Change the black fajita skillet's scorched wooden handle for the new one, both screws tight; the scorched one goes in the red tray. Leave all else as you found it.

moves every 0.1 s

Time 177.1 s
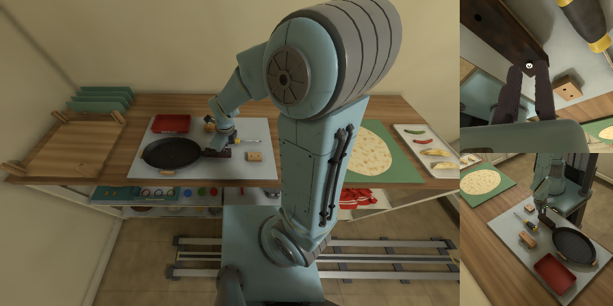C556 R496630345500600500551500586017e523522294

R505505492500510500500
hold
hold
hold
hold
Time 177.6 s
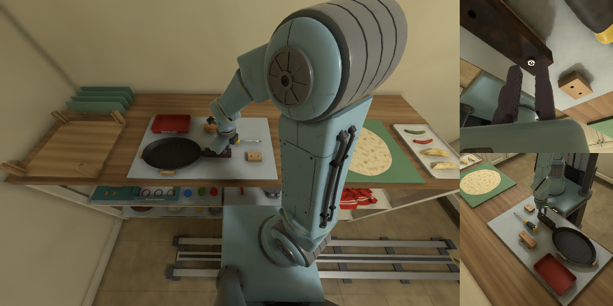C556 R497631344500600500556500583017e523522293

R501503501
R501506501
R501507500
R500505499500500500483
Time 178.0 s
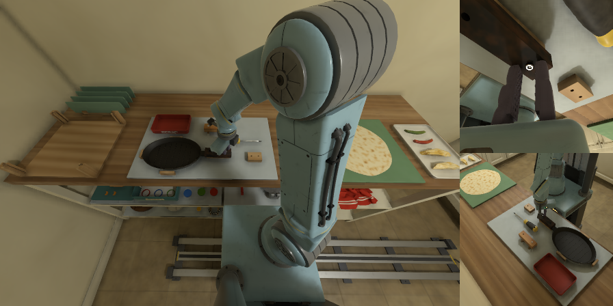C556 R497633344500600500556500583017e523522294

R499503499
R498502499500497500500
R499501500500483500500
R499501501500467500500
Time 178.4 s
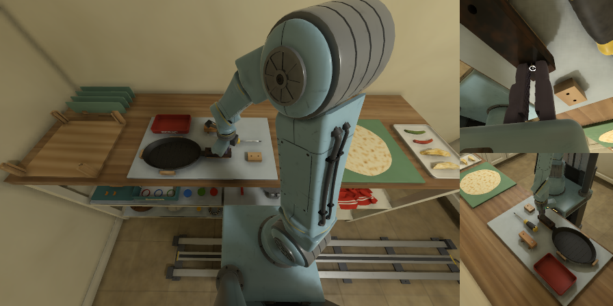C556 R497634343500600500541500591007e523523295

R498501501500455500500
R498501500500447500500
R498501500500443500500
R498501499500443500500
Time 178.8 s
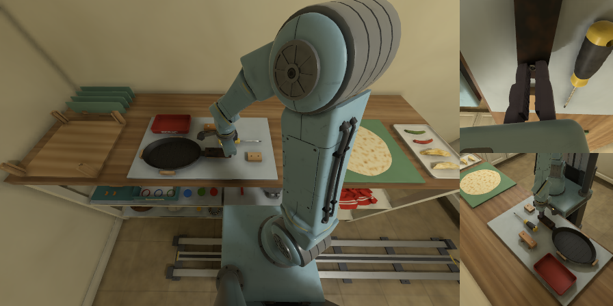C556 R496634344500600500464500593007e526523297

R498500499500443500500
R498500498500443500500
R498500498500443500500
R499500497500445500500
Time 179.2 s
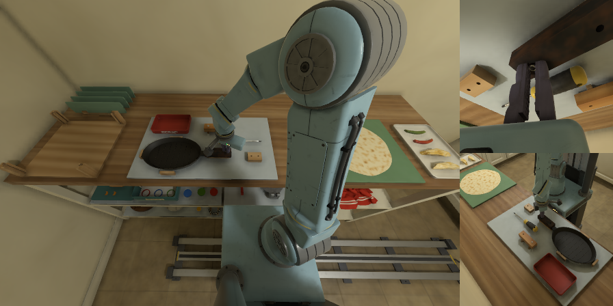C556 R495634343500600500406500533007e529523299

R499500497500445500500e512501507
R500500497500445500500
R500500498500444500500
R501500498500443500500
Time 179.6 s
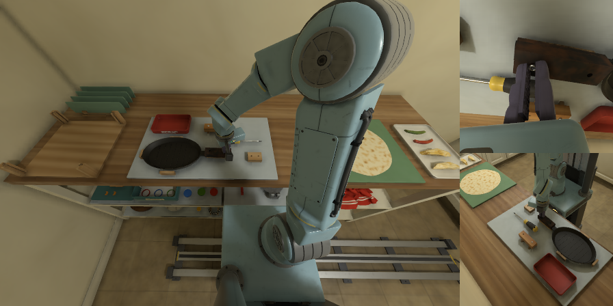C556 R495634342500600500413500451007e534523302

R501500498500443500500
R501500498500445500500
R502500499500445501500
R502500499500445501500
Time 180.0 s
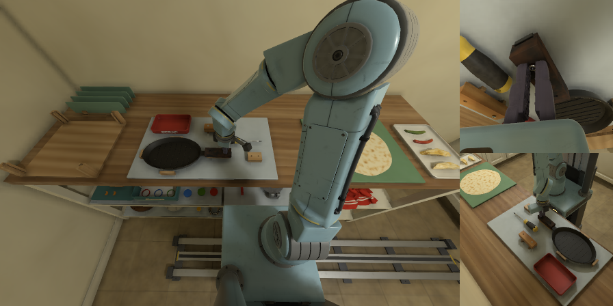C556 R496634341500600500479500402007e539524305

R502500500500444500500
R502500501500444500500
R502500501500444500500
R502500501500444500500e518506513
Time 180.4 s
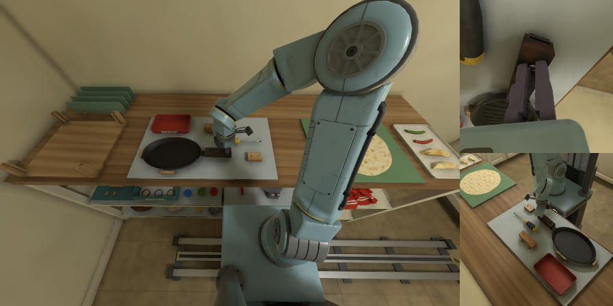C556 R497634342501600500560500420007e545526309

R501500502500446501500
R501499502500451501500
R501499502500459500510
R501499501500476500500
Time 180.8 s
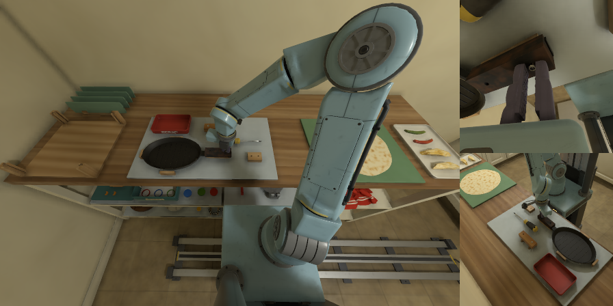C556 R497634342500600500597500475015e551529314

R501499500500495501500
R501499498500516500500
R502499497500534500500
R500499496500546500500
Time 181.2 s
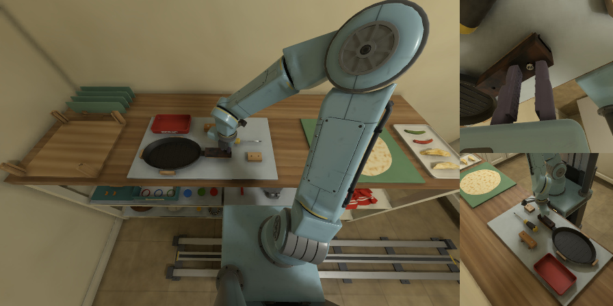C556 R498633341500600500584500445017e550527312

R498500497500552500500
R496500498500555500500
R496500498500556500500
R497500499500556500500
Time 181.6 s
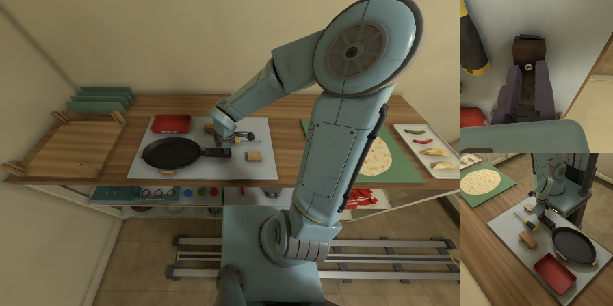C556 R496633340500600500515500401017e543525306

R496500500500556500500
R496500501499555500500
R496500501499556500500
R497500502500555500500
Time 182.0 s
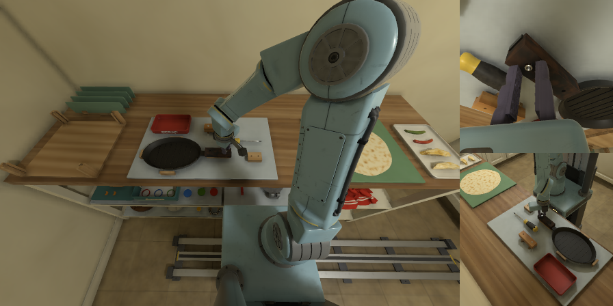C556 R495633341500600500445499417017e537523303

R497500503500556499500
R498500504500557499500
R499500504500556500500
R500500504500555500500e494500498
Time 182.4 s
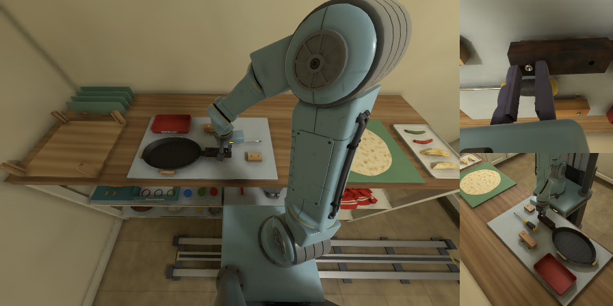C556 R494633343500600500400500498017e532523301

R501500504500556500500
R502500504500555500500
R502500503500555500500
R502500503499555500500
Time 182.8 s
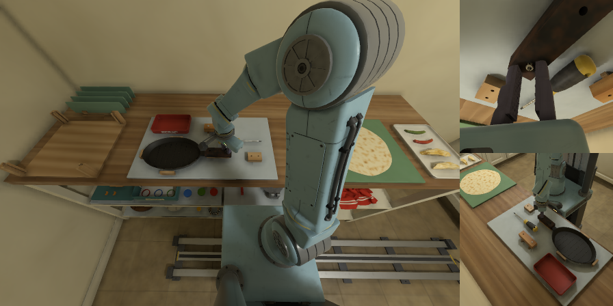C556 R495633344500600500433500574017e529523299

R503500502500556500500
R504500502500555500500
R504500501500555500500
R504500500500555500500
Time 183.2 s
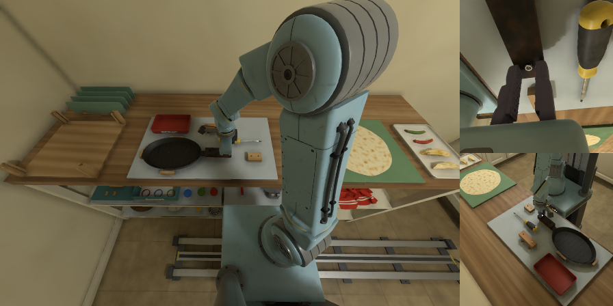C556 R496633345500600500510500599017e525523297

R503501498500550500500
R503502498500541500500
R502502498500523500500
R500500499500508500500
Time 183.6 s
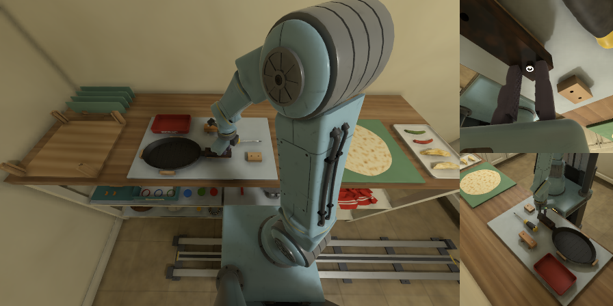C556 R497634344500600500556500583017e522523295

R500500500
hold
R500500500500499500482
R499500499
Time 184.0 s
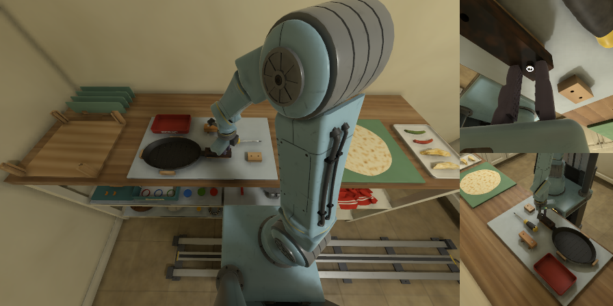C556 R497633344500600500556500583014e522523295

R498501499500497500500
R499501500500483500500
R498501500500467501500
R498501500500455501500
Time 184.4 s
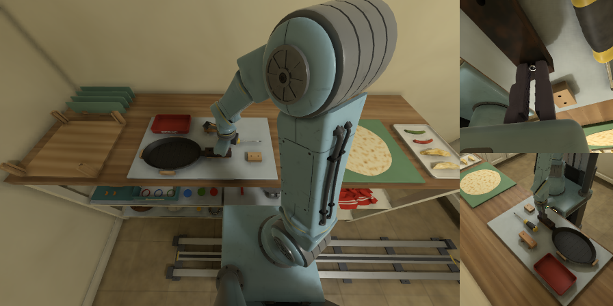C556 R496634344500600500525500597007e523523295

R498501500500446500500
R497501500500443500500
R497501499500443500500
R497501498501443500500e511501508
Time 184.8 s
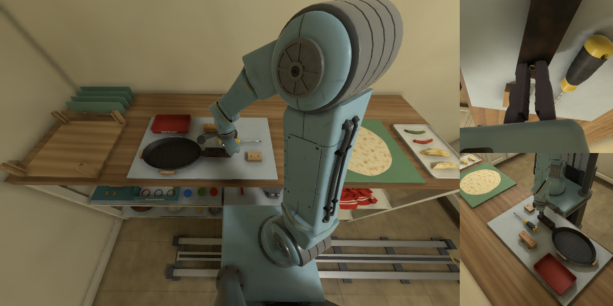C556 R496633344500600500445500584007e527523298

R498501498501444500500
R498501498500443500500
R498501497500443500500
R499501497500443500500
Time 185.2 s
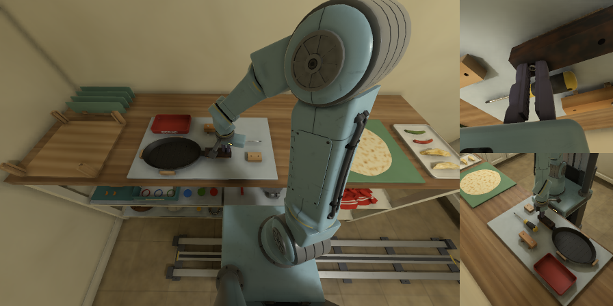C556 R495634343500600500401500513007e531523301

R499501497500444500500
R500501497500444500500
R500501497500444500500
R501501498500443500500
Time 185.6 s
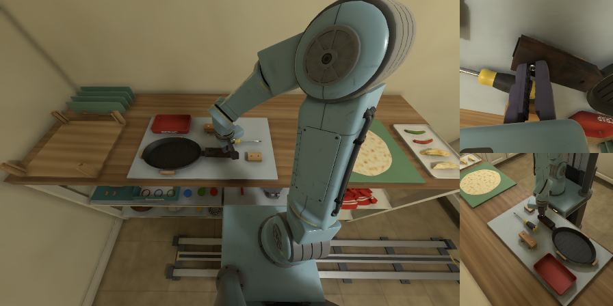C556 R495634342500600500424500434007e536524303

R501501498500444500500
R501501498501443500500
R502500499501442500500
R502500499500443500500
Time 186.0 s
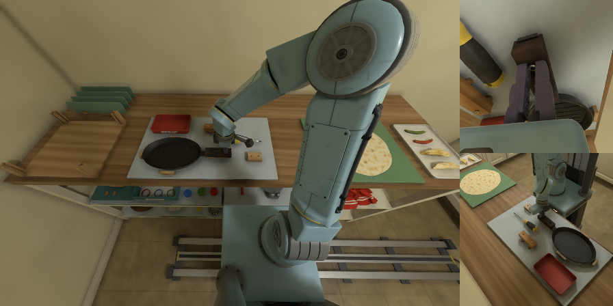C556 R496634342500600500499500400007e540524306

R502500500500443500500
R502500500500443500500e518506513
R501500501500445501500
R501500501500446501500
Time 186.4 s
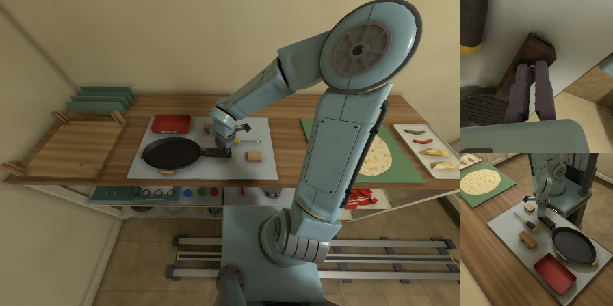C556 R497634342500600500575500434007e547527311

R501500502500450500500
R500500502500459500510
R501500501500476500500
R501499500500495500500
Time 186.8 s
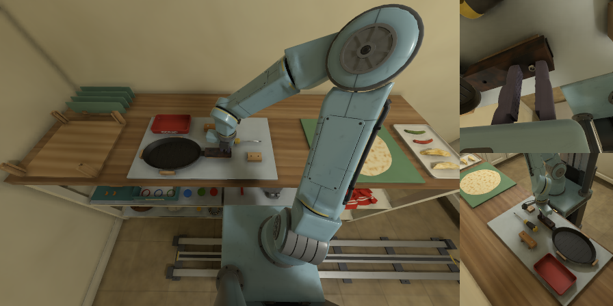C556 R497634342500600500597500477017e552529315

R501499498500516500500
R502499497500534500500
R500499497499546500500
R498500497500553501500
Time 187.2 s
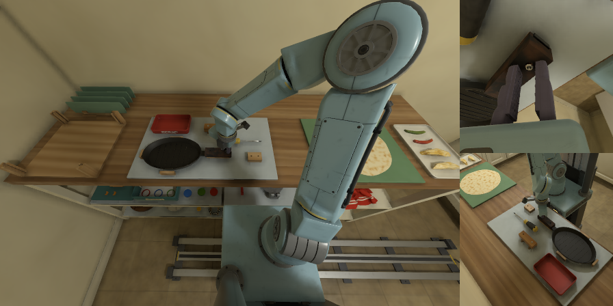C556 R497633341500600500578500438017e549527311

R497500498500556500500
R497500498500556500500
R496500499500556500500
R496500500500555500500
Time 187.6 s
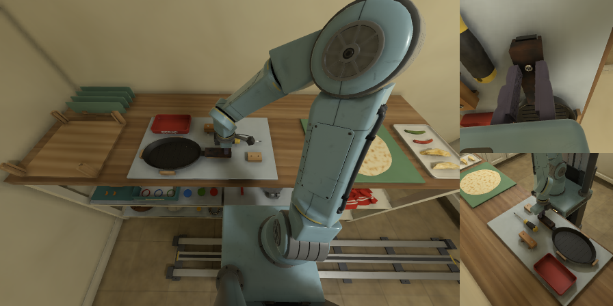C556 R496633340500600500494500400017e542524306

R496500501500556500500
R496500502499556500500
R497500502499555500500
R497500503500556500500
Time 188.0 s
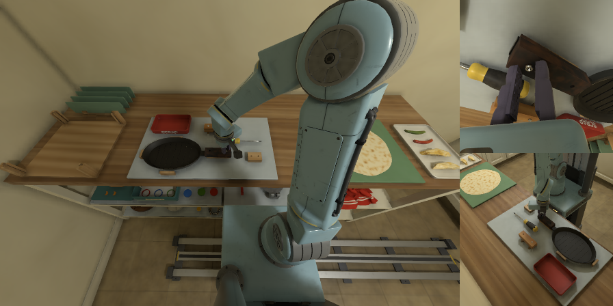C556 R494633341500600500421500438017e536523303

R498500504500556500500
R499500504500556500500e492500498
R500500504499556500500
R501500504499556500500
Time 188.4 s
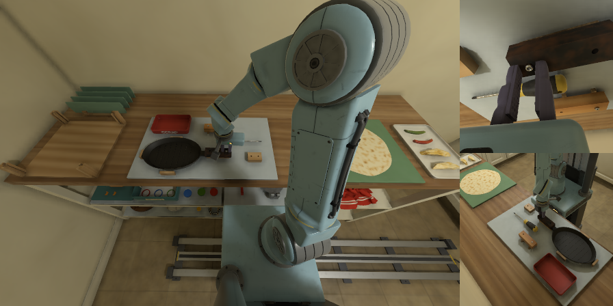C556 R494633343499600500402499519017e532523301

R501500504500555499500
R502500504500556499500
R503500503500555500500
R504500502500556501500
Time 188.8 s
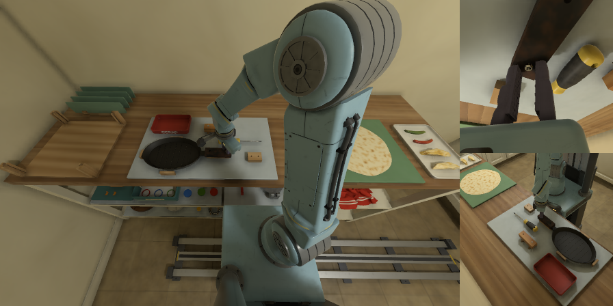C556 R495633344500600500449500586017e528523299

R504500501500556501500
R504500501500556500500
R504500500499555500500
R503501499499548500500
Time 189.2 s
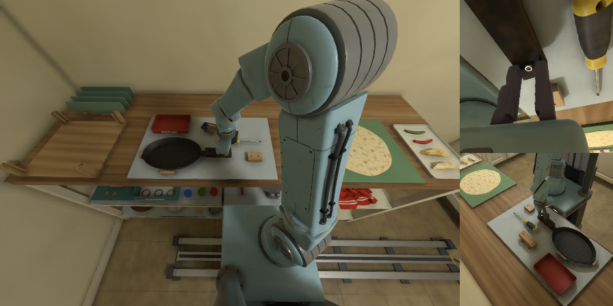C556 R497633345500600500530500595017e524523296

R502502498500540500500
R501502498500523500500
R501500499500508500500
R500500500500501500500
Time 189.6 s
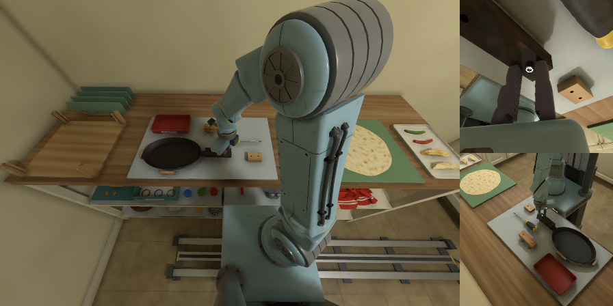C556 R497634344500600500556500583017e522523295

hold
R500500500500500500482
R499500499
R499501498500497500500
R499501499500483500500
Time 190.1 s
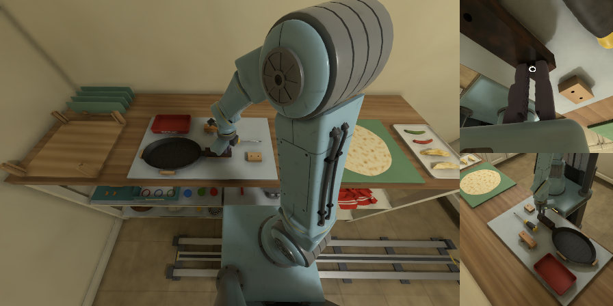C556 R497634344500600500555500583008e522523295

R499501500500466500500
R498501500500454500500
R498501499500446500500
R498501499500444500500e511501507
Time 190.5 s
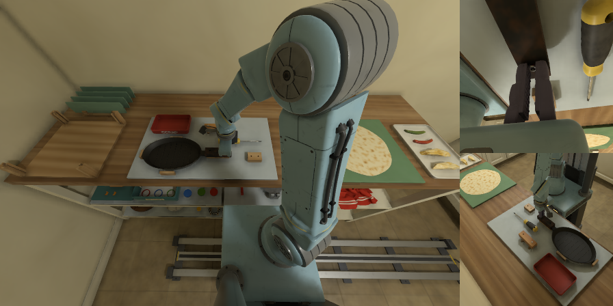C556 R496634344500600500495500600007e525523297

R497501498500443500500
R498501498500444500500
R498501498500443500500
R498501498500444500500
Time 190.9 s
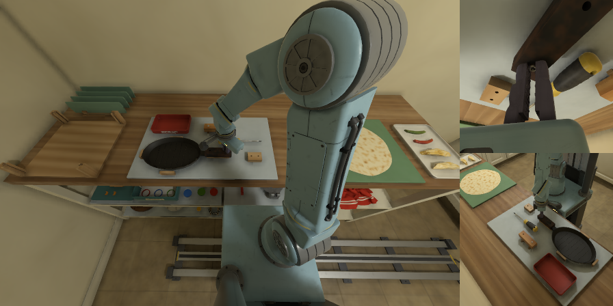C556 R496633343500600500421500562007e529523299

R498500497500444500500
R499500497500444500500
R499500497500443500500
R500500498500443500500
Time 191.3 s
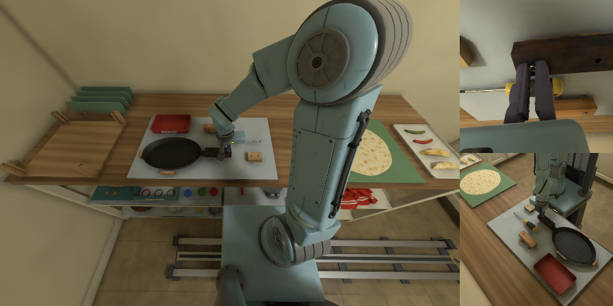C556 R495633342500600500402500481007e533523301

R500500498500445500500
R501500498501445500500e513502508
R501500498501444501500
R501500499500444501500
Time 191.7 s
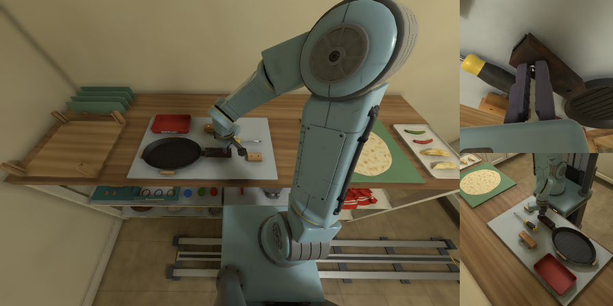C556 R496634342500600500450500414007e539524305

R501500499500445500500
R501500499500445500500
R501500500500445500500
R501500500500444500500
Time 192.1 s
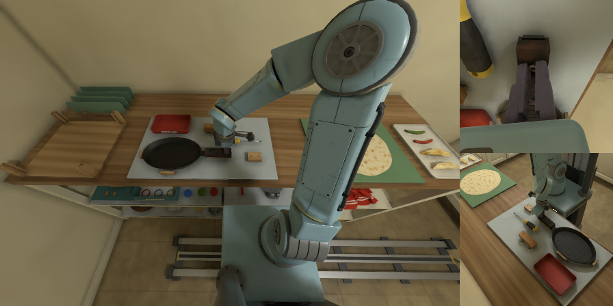C556 R496634342500600500531500405007e544526308

R501500501500444501500
R501500501500446501500
R500500502500451500500
R500500501500460500510
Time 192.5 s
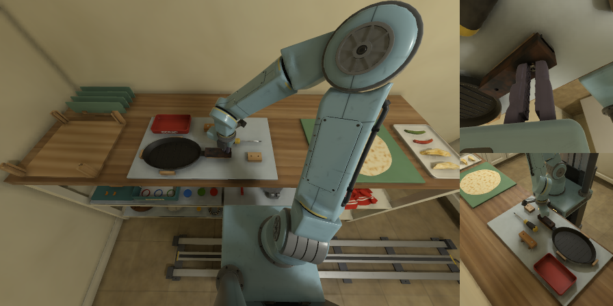C556 R497634342501600500590500457007e550528313

R500499501500476501500
R501499500500495501500
R501499499500516500500
R502499497500534500500
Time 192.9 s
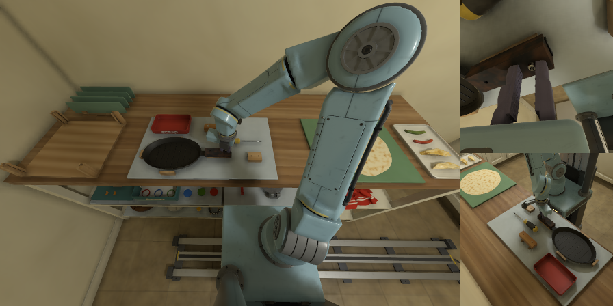C556 R497633342500600500594500467017e551528313

R500499496500546500500
R499500497499554500500
R497500498499556500500e486495490
R496500499500555500500
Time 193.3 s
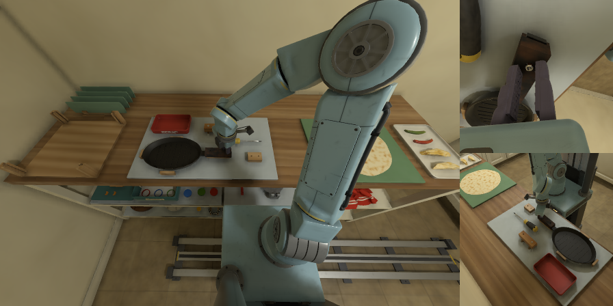C556 R497633341500600500546500411017e546525308

R496500499500556500500
R496500500500556500500
R497500501500555500500
R496500501500556500500
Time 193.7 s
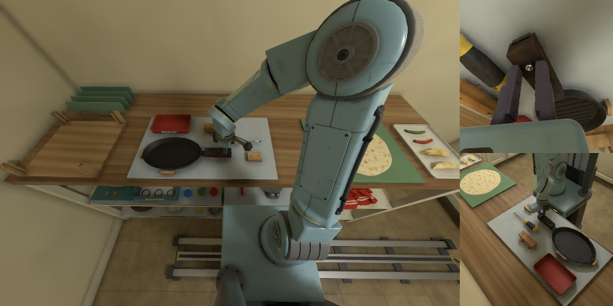C556 R495633341500600500463500407017e539524304

R497500502500556500500
R497500503500556500500
R498500504499555500500
R499500504499556500500
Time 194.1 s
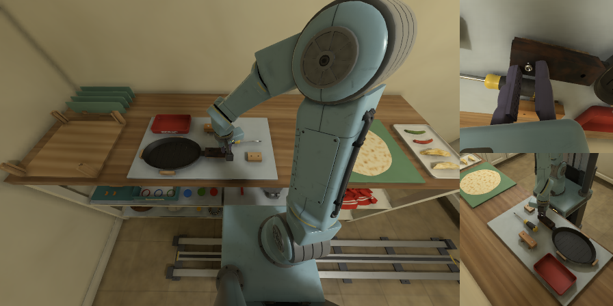C556 R494633342499600500406499467017e534523301

R500500504500555499500
R501500504500555499500e493500498
R501500504500555500500
R503500504500557500500
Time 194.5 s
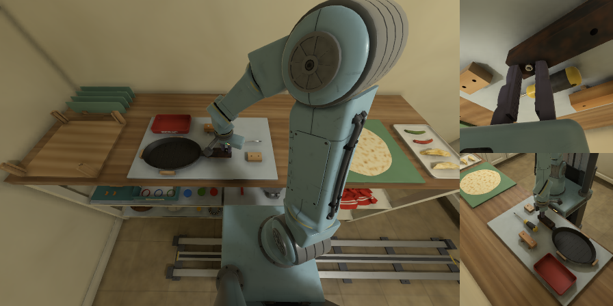C556 R494633344500600500412500548017e530523300

R502500503500557500500
R503500502500556501500
R504500502500555501500
R505500501499556500500
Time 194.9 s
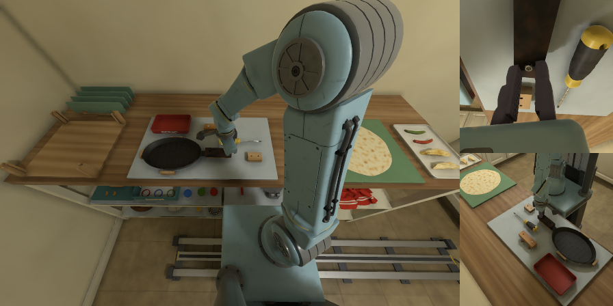C556 R496633345500600501479499598017e526523298

R504500500499555500500
R503501499500549500500
R502502497500541500500
R501502498500524500500
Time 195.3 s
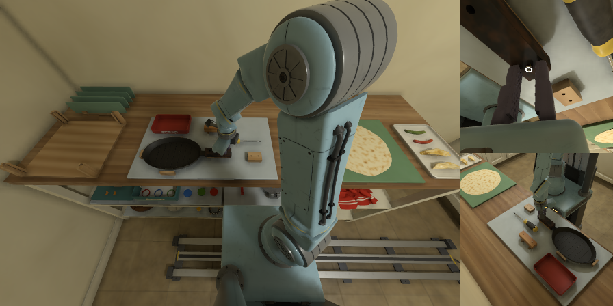C556 R497633344500600500550500586017e523523295

hold
hold
hold
R500500499500500500483
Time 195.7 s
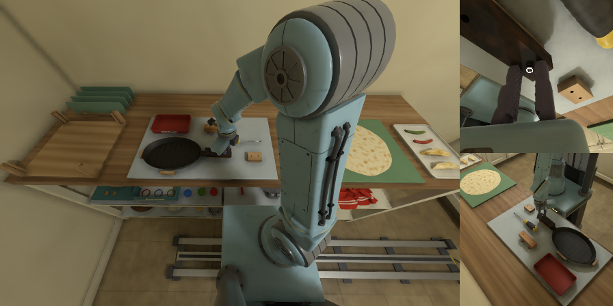C556 R497633344500600500556500583017e523523295

R499500498500497500500
R498500499500483500500
R499500500500467500500
R499500501500454500500
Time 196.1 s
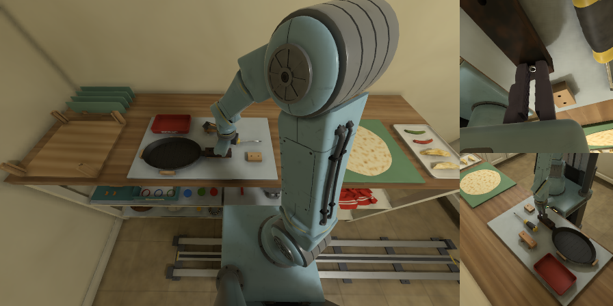C556 R497633344500600500525500597008e524523296

R498500501500447500500
R498500500500444500500
R498500500500444500500
R498500499500444500500
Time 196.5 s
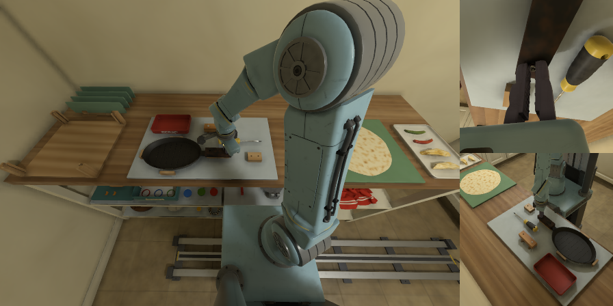C556 R496633344500600500444500583007e527523298

R498500499501445500500e511501507
R499500498501445500500
R499500498500444500500
R499500498500444500500
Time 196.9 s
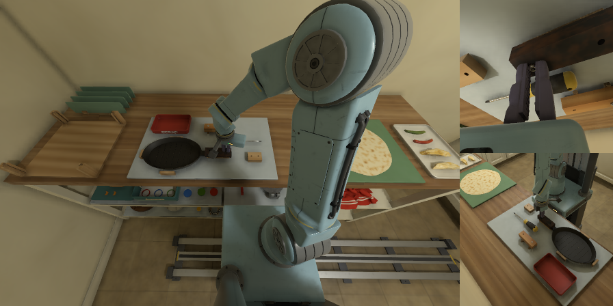C556 R495633343500600500401500512007e532523301

R500500498500445500500
R500500498500445500500
R501500498501445500500
R501500498501444500500
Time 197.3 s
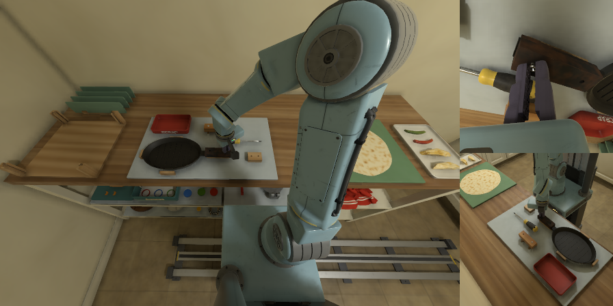C556 R495633342500600500425500434007e536523303

R501500498500444500500
R502500498500445500500
R502500499500444500500
R502500499500444500500
